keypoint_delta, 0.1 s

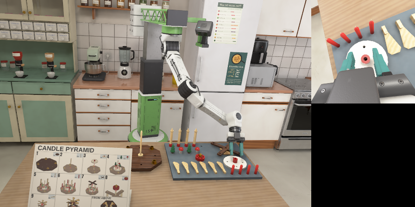R 517 746 1194, -3 71 -70, -99 5 9, 45. Base. Camera 834, 2 36 93, 100 -6 0

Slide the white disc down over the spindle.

R500502499 B500500500
